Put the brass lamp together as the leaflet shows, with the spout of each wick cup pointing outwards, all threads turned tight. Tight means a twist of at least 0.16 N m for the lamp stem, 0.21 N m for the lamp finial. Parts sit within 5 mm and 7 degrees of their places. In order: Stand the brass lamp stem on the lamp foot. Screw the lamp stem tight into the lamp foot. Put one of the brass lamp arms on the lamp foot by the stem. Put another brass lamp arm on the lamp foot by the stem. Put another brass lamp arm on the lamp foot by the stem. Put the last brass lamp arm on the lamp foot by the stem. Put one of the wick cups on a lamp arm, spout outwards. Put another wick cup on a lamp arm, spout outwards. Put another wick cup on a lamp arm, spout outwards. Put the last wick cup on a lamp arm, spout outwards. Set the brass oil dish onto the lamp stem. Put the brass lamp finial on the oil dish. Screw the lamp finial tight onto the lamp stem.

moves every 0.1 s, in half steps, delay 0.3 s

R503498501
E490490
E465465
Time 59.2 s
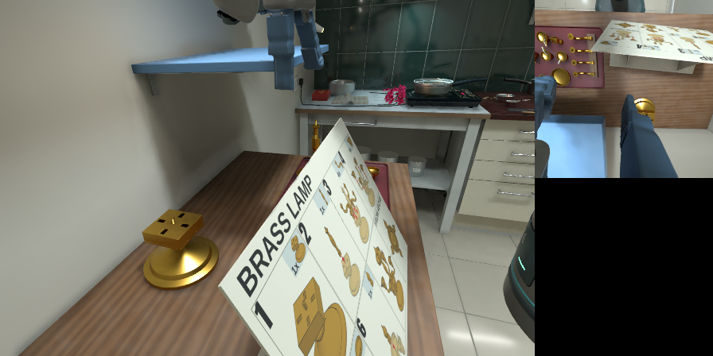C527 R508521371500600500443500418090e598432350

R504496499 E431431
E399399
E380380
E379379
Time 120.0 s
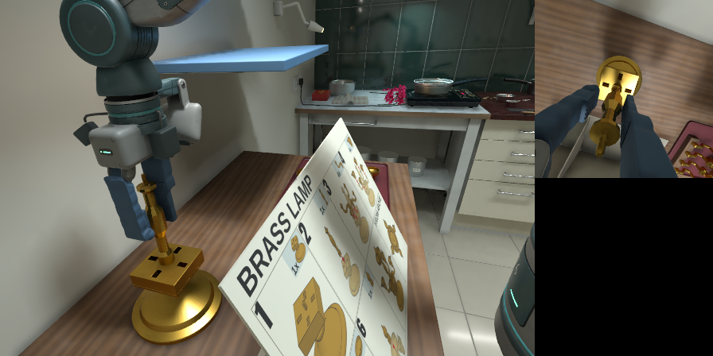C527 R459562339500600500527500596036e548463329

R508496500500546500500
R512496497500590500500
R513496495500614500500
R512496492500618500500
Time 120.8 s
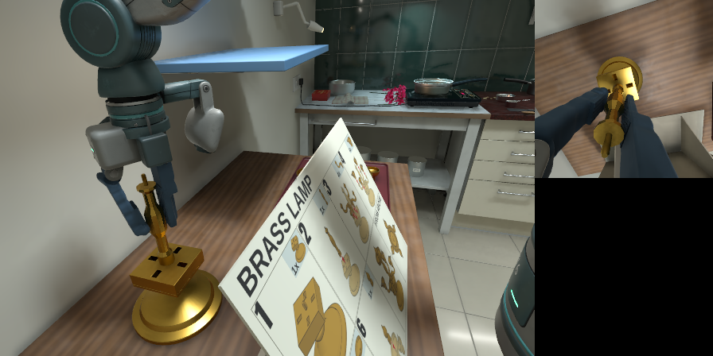C527 R461562337500600501589500546026e549461328

R499496488498618500500
R497496488498618501500
R494496492498616501500
R492496493498616501500
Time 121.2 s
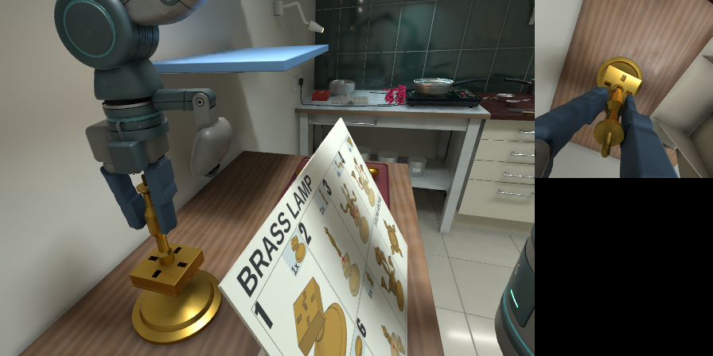C527 R461562334501600501593500464026e549461327

R491496495499618502500
R490496497499618502500
R489496501499616502500
R490496503500616502500
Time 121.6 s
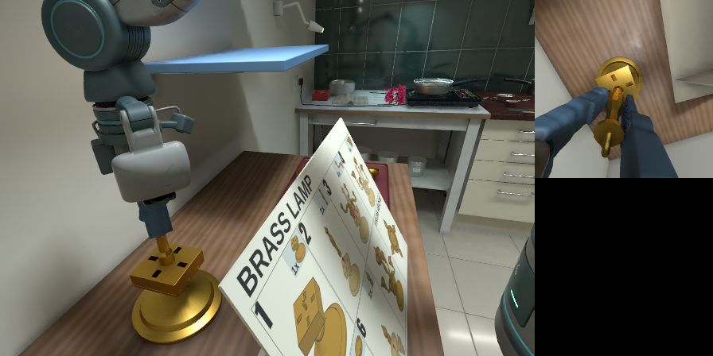C527 R459562332501600500536500407026e547463326

R491496507500618502500
R491496510501618502500
R493496512500616500500
R496496513500616500500
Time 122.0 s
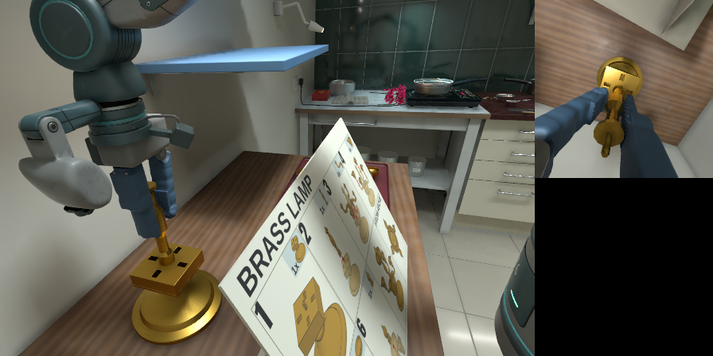C527 R456562332501600500446500416026e545465326

R498496513502618501500
R501496515502618501500
R504496515500616500500
R507496516500616500500
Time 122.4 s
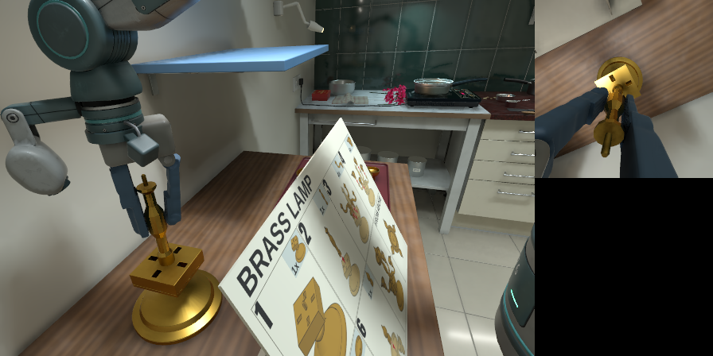C527 R454562334500600499403500474026e545467328

R510496514502616499500
R513496512502618499500
R513496510500618500500
R515496507500610500500
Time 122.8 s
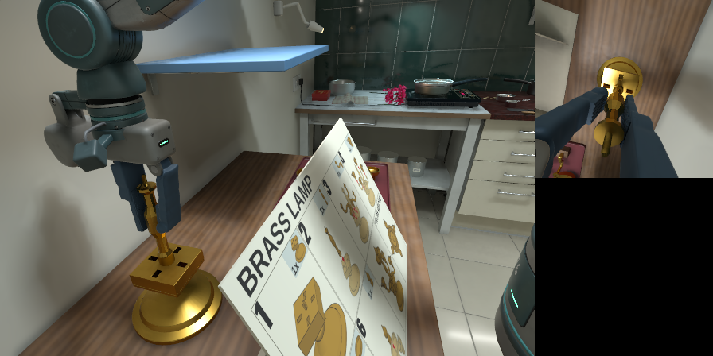C527 R455562337500600499416500554026e545466329

R511496505500570500500
hold
R504496503500504500500
hold
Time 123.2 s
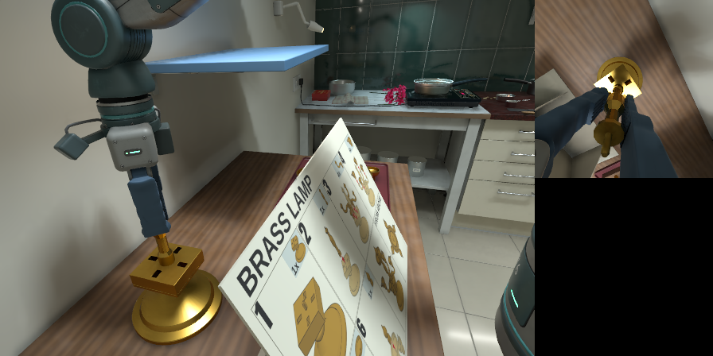C527 R457562338499600500483500598026e547464329

hold
R504496503500498500513
hold
hold
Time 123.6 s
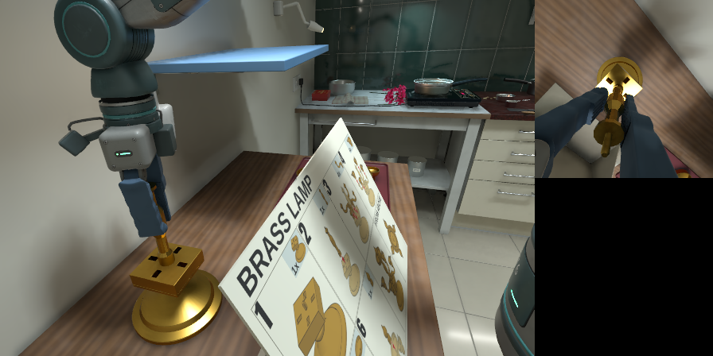C527 R457562339499600500485500599026e547464329

hold
R502498498500498500500
R500498502500486500500
R497496508500468500500
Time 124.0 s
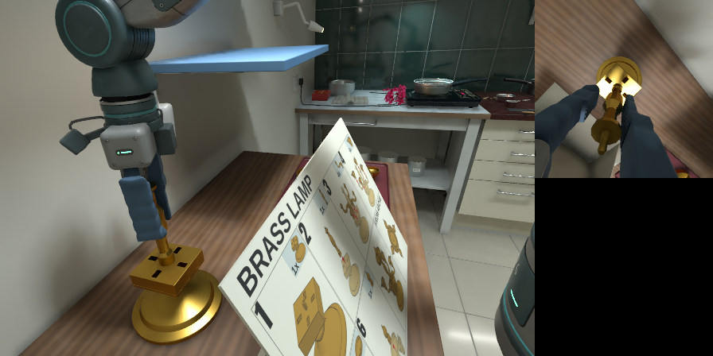C527 R457562339499600500484500599039e547464329

R493496505500434500500
R490498497500404500500
R489498489500388500500
R491496484500384500500
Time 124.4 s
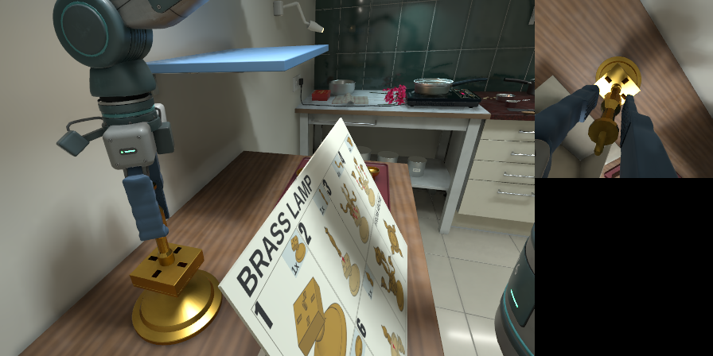C527 R456562340500600500461500592039e546466330

R495496483501382501500
R498496482501382502500
R502496482500382500500
R506496483498384500500
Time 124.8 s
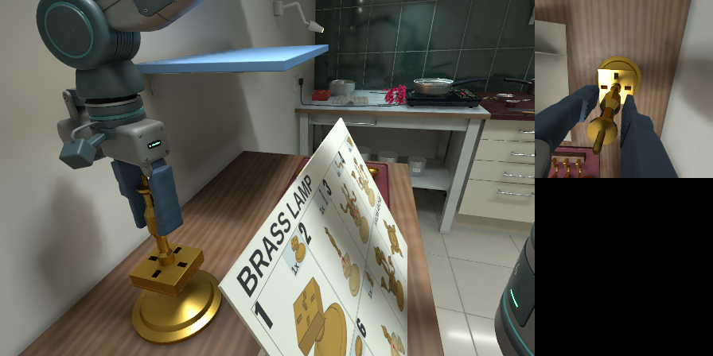C527 R453562337500600500406500535039e544468328

R509498485498384500500
R513496485499384502500
R516496486500384500500
R517496488500384500500
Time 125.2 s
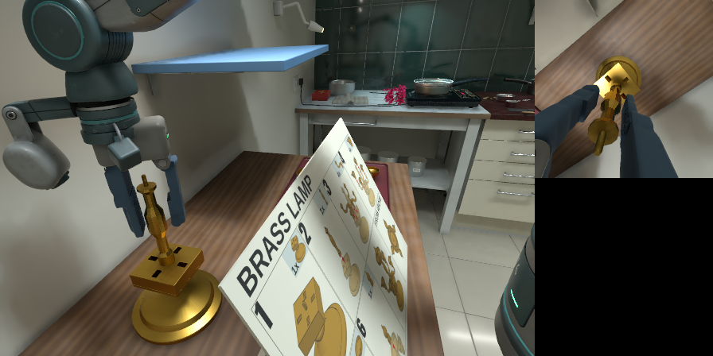C527 R454562333500600500411500454039e544468327

R519498492500382500500
R521496496500382500500
R523496500500384500500
R522498505500384500500
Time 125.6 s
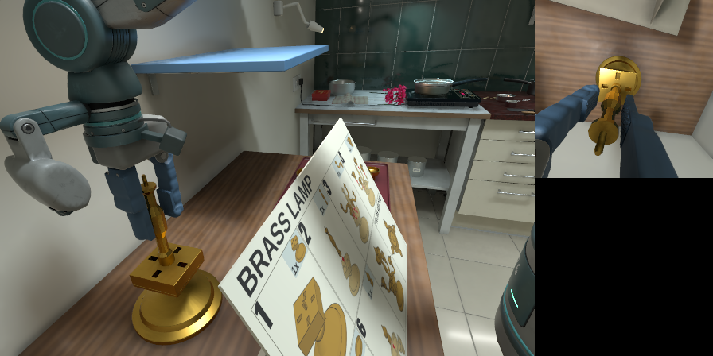C527 R456562331500600500475500403039e546464325

R519496509500384500500
R519496512500382500500
R514496514500382500500
R513498516500384500500
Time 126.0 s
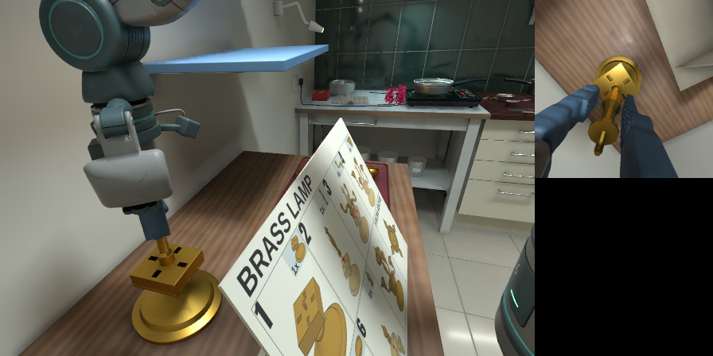C527 R460562332500600500555500416039e548461326

R509498518502384499500
R505498519502384499500
R501496520500384500500
R499496518500384500500
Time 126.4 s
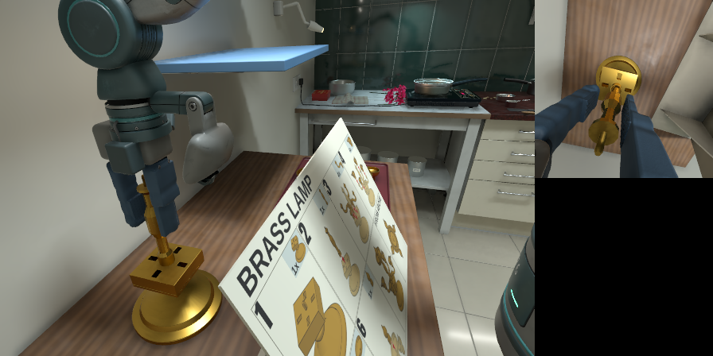C527 R462562335500600500599500485039e550460327

R494496515499382502500
R491496513501388503500
R492498506502416501500
R493498498500448500461
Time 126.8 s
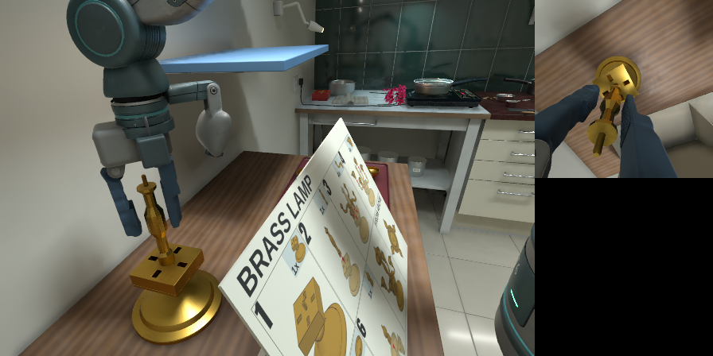C527 R461562338500600500578500563039e549461329

R497498495500476500500
hold
hold
R505496502500508500500
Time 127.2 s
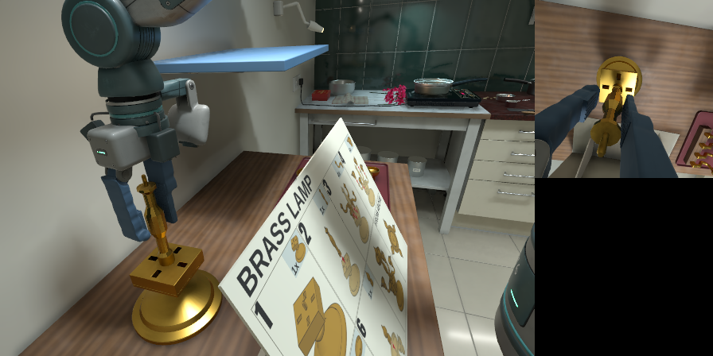C527 R459562338500600500544500590026e548463329

R508496498500544500500
R512496496500584500500
R512496493500606500500
R510496491500608500500
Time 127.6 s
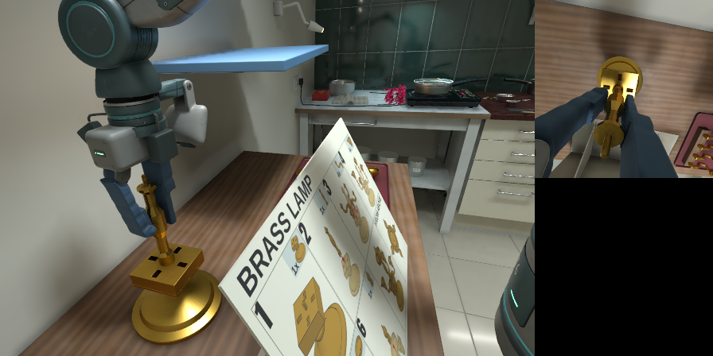C527 R459562338500600500553500585026e548462329

R508496489500608500500
R506496487500608500500
R503496488500608500500
R501496488500608500500
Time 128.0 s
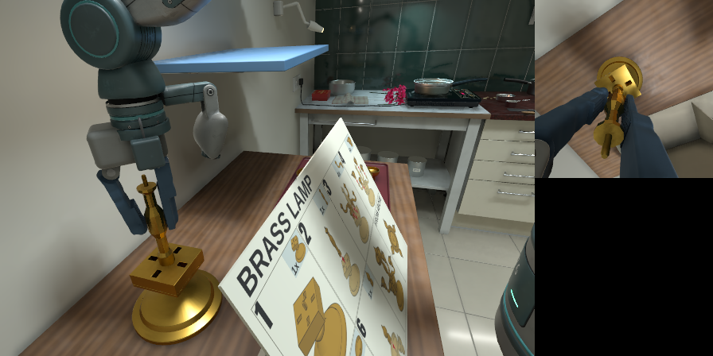C527 R461562336500600501599500515026e549461328

R498496488500610500500
R496496489498610501500
R495496491498608501500
R492496494499608501500
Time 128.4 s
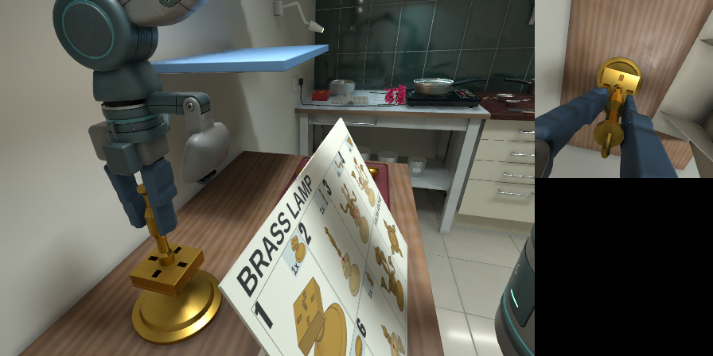C527 R461562334501600501586500449026e548461327

R491496495499608502500
R490496497499608502500
R489496501499608502500
R490496503500608502500
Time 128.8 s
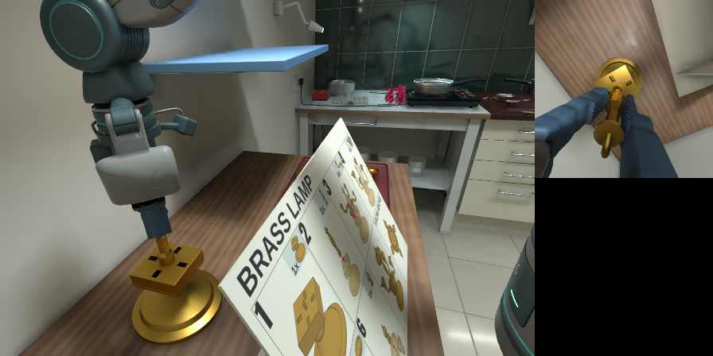C527 R458562332501600500517500401026e547463326

R491496505500608502500
R490496508501608502500
R492496511501608502500
R495496512501608502500
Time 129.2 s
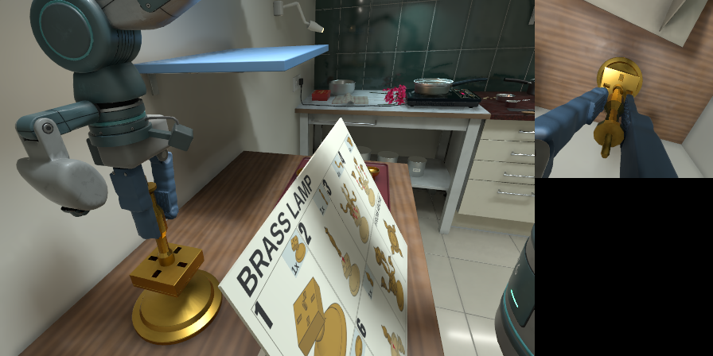C527 R456562332501600500443500418026e545465326

R497496513502608501500
R499496515502608501500
R502496515500608500500
R505496515500606500500
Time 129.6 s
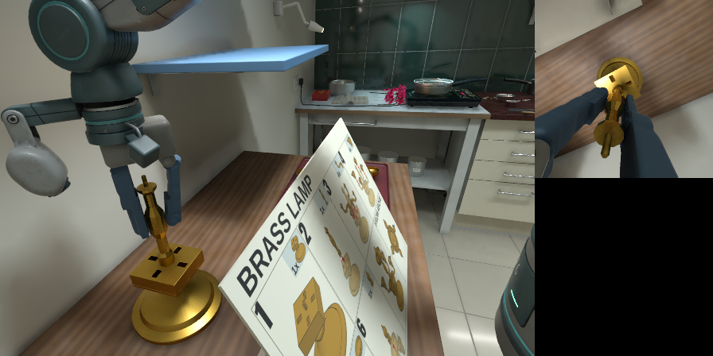C527 R455562334500600499404500472026e545467327

R505496514502594500500
R507496510502580499500
R506496508500562500500
R507496507500546500500
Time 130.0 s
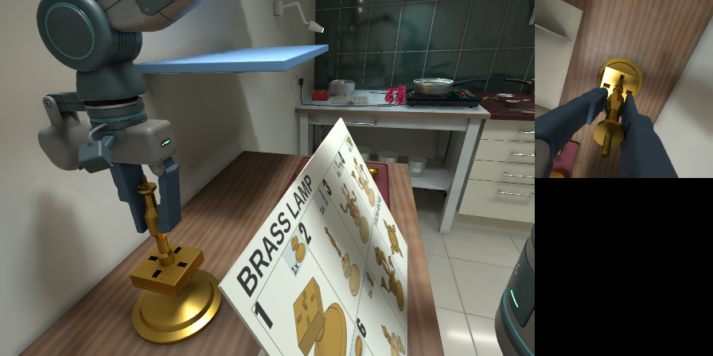C527 R455562337500600500413500549026e545467329

R507496505500530500500
R504496502501516499500
hold
hold
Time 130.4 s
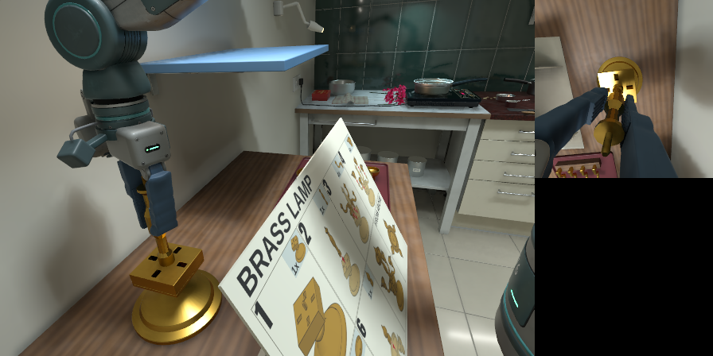C527 R455562338500600500430500572026e545466329

hold
R501492501
R504488501
R504478501
R510470501
R520464502
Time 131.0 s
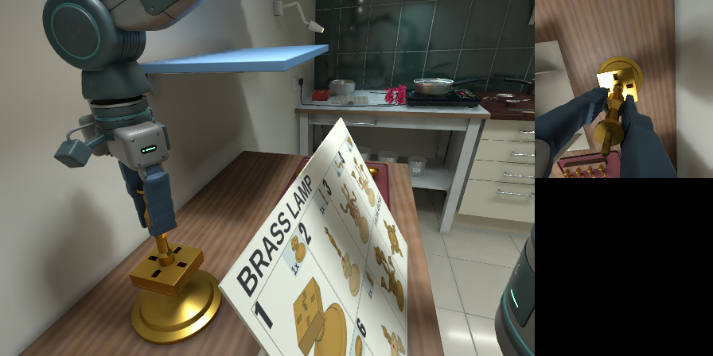C527 R455562338500600500431500573026e545466329

R528462502
R531468502
R527462501
R518468501
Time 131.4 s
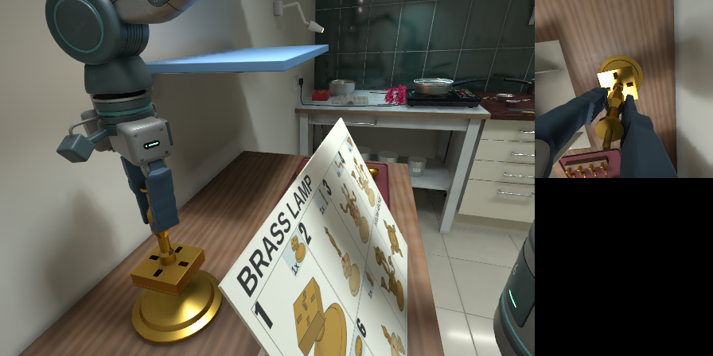C527 R458560338500600501431499573026e548461329

hold
R506490500
R503494500
R503506500497500500500
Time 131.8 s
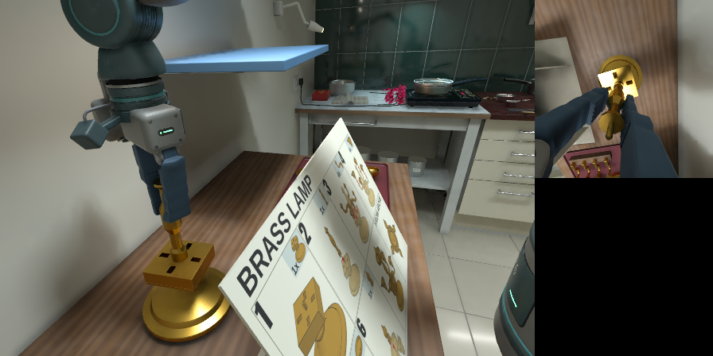C527 R462557338500600501431499573026e551458329

R503514500
R503520500
R503526500
R503530500
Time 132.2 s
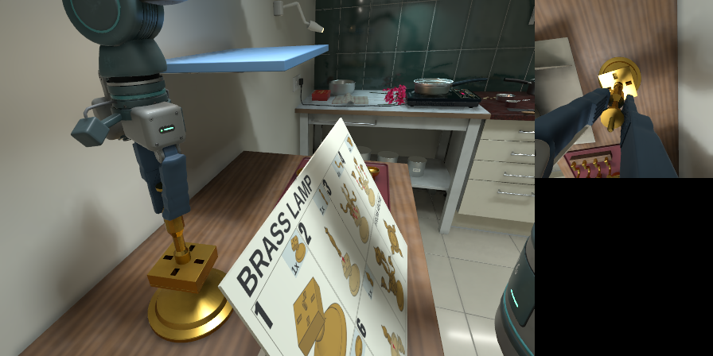C527 R461556338499600500431499573023e551458329

hold
hold
R503542500501500499523
hold
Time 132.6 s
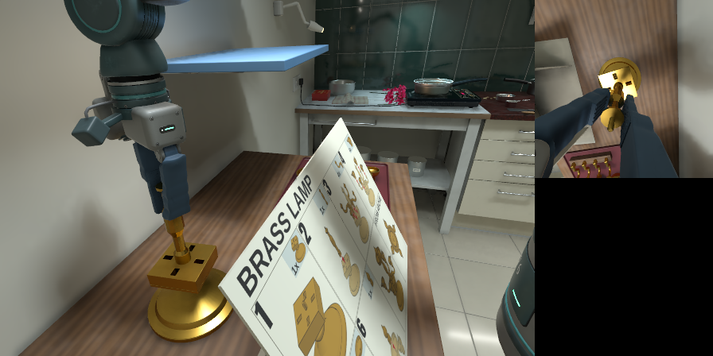C527 R461556338499600500431500573023e550459329

hold
hold
hold
hold
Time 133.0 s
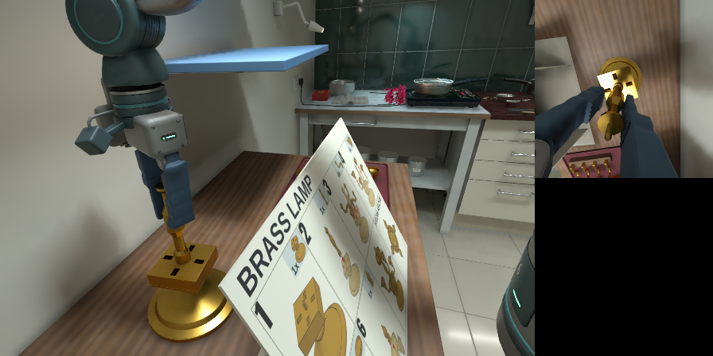C527 R460563338501600500431500573046e548462329

hold
hold
hold
hold
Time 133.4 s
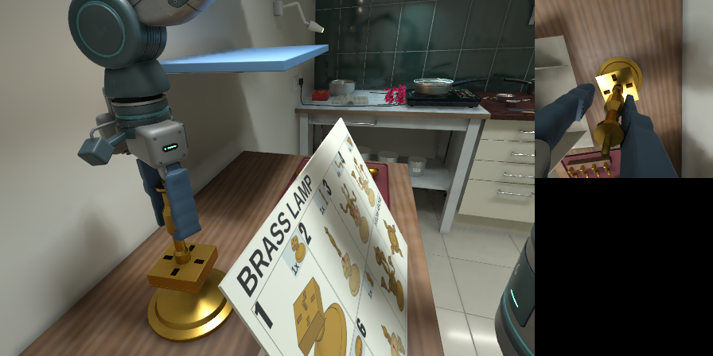C527 R461562338500600500431500573046e549460329

R503496503
R502492504
R499478504
R499460504
R502432504
R504412504499498501474
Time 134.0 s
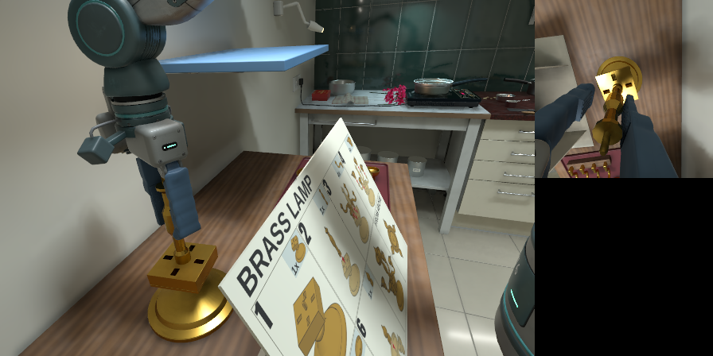C527 R461561339500600500431500573046e549460329

R516408510500488500500
R530422518501474501500
R552444530504452501500
R571466542504434502500
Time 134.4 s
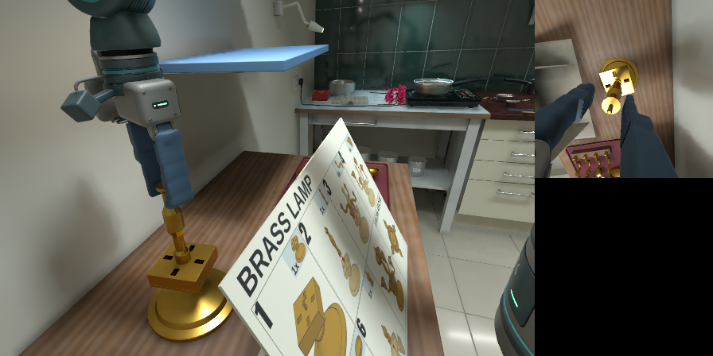C527 R462545340499600500429500570034e553455329

R583480546506424501500
R587484549508422502500
R590486548508422504500
R592486548509422502500
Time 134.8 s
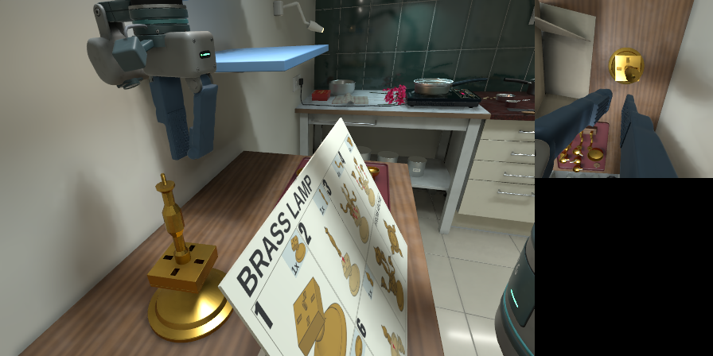C527 R474537347497600502406497535020e565443331

R592488551508422501500
R591490552510422503500
R592492556511424504500
R589492560513424505500
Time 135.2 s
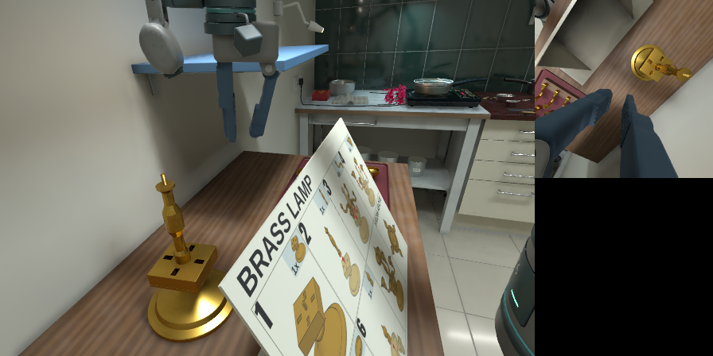C527 R492535357492600505402494479020e581432333

R583494566513428505500
R574498572514430505500
R564506578514434505500
R555514581514436504500
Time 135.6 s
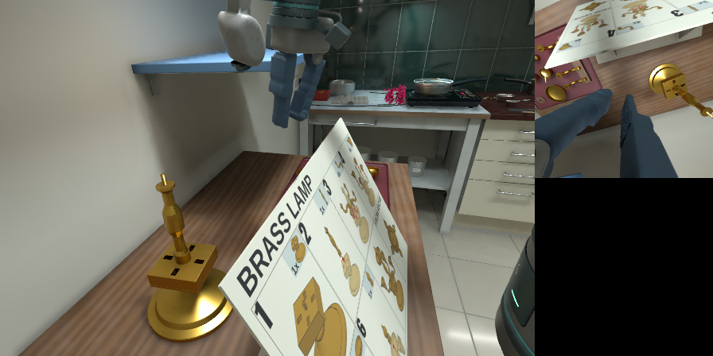C527 R512534371483598508432494427020e597425334

R554526579513438501500
R555536575512438496500
R559546562512434491500
R559556548510430489500
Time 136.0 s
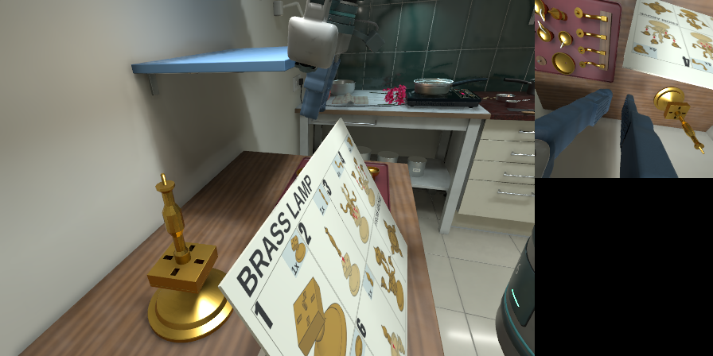C527 R522537386477597507466499406020e604424338

R556564534509428487500
R551570529508426484500
R547574523509424483500
R544580521508424486500
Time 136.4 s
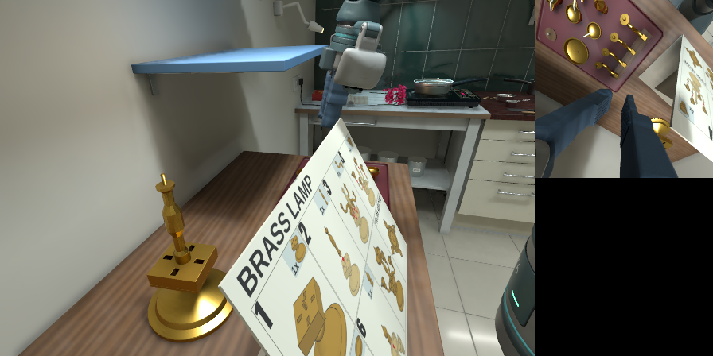C527 R533549397481598503514505401020e601426346

R542584519507426485500
R541586517507426485500
R537580515506430487500
R533572513503438489500
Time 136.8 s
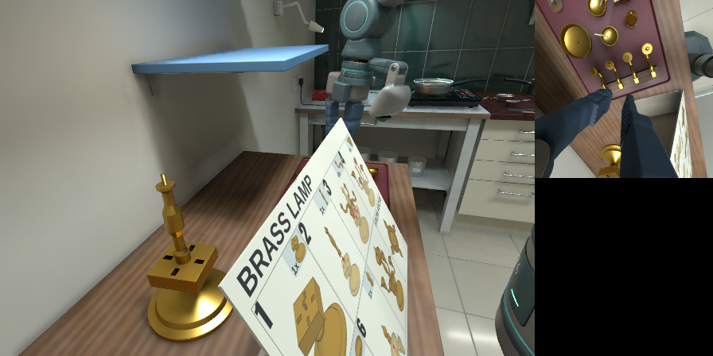C527 R542566402491600500564506423020e595432356

R527556510501452492500
R520540507502464495500
R512522501503480497500
R506510500502490499500
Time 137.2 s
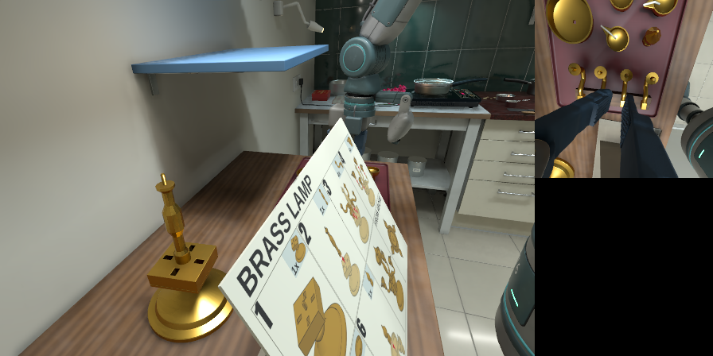C527 R549581405499600499591501458020e588439365

hold
hold
hold
hold
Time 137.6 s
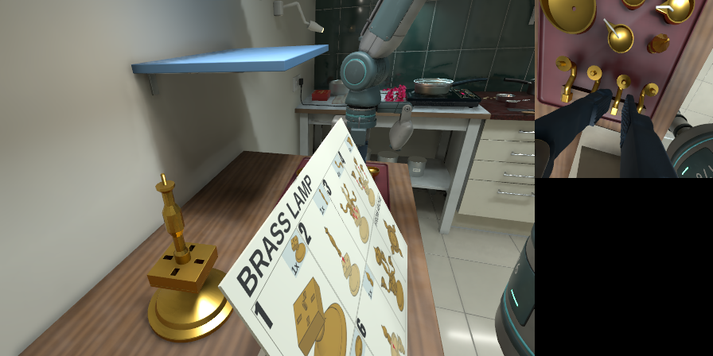C527 R550584406500600500595500468020e587441367

hold
R501498496
R498498494
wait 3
R501506497
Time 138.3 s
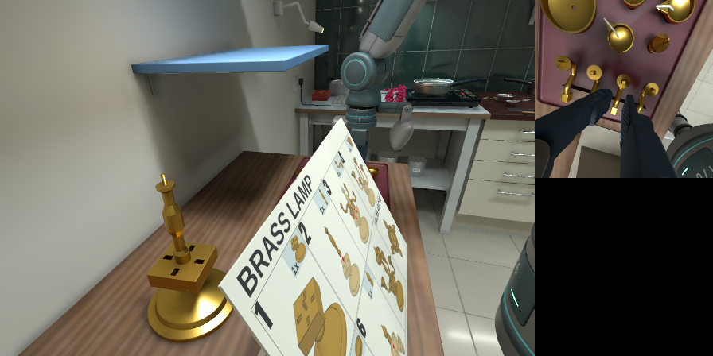C527 R550584405500600500595500468020e587441367

R499516496502500499500
R498530494
R498540494
R501544496
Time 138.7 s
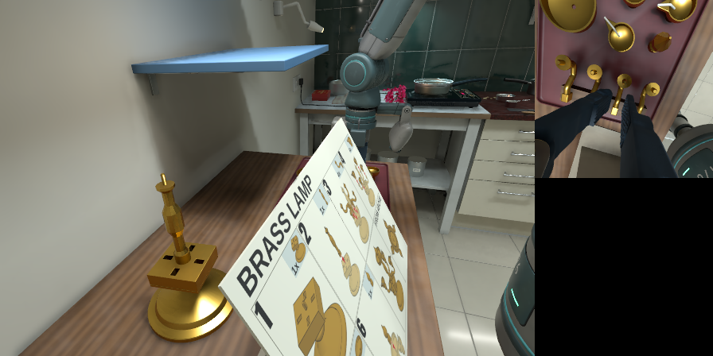C527 R550586405500600500595500468020e586442367

R499540498
R497530499
R499522498
R500510500
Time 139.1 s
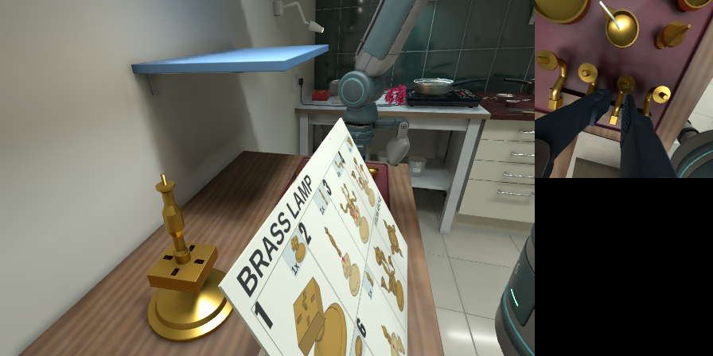C527 R549595404500600500595500468020e582447371

R500504500
hold
hold
R499498498500500500480
